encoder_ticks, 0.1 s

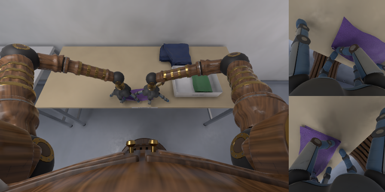R joints 31 72 -123 103 63 -65 -83, 538 -68 819, 0 -1 -100, -98 22 0, 27, tips 0 -23 178, 144 0 159, 0 24 179, -145 0 158. L joints 36 82 -130 108 66 -55 -112, 541 147 833, 0 -1 -100, 97 -25 0, 0, tips 0 10 175, 123 0 175, 0 -8 173, -115 0 177. Torso joints 477. Base. Camera 102 -1 1702, 47 -2 -89, -3 -100 0
2396,2872,654,3222,2762,1308,1098,27,0,-23,178,144,0,159,0,24,179,-145,0,158,2454,2982,565,3275,2803,1423,777,0,0,10,175,123,0,175,0,-8,173,-115,0,177,477,0,0,2048

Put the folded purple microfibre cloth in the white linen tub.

2395,2869,653,3219,2763,1310,1097,27,0,-23,179,146,0,157,0,22,179,-146,0,157,2454,2982,565,3275,2804,1423,776,0,0,5,171,129,0,170,0,1,168,-116,0,177,477,0,0,2048
